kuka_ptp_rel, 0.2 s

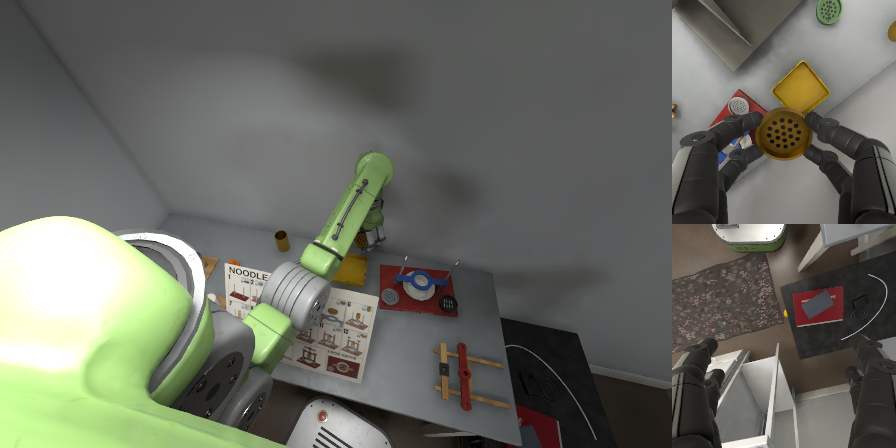R joints 71 -27 90 51 118 150 47, 206 -561 262, 0 0 -100, 100 1 0, 126, tips 18 -74 147, 18 74 147, -18 74 147, -18 -74 147. L joints -2 -4 77 37 57 -144 -59, 541 178 262, 0 1 -100, 48 88 0, 40, tips 19 28 146, 18 -28 146, -18 -28 146, -18 28 146. Torso joints 833. Base. Head 28 50. Camera 101 35 875, 56 30 -77, 47 -88 0

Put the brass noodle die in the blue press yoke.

L: PTP_REL {A1 -5.75, A2 6.49, A3 -2.47, A4 -4.68, A5 -1.11, A6 1.41, A7 3.26}
L: GRIP(25.2)
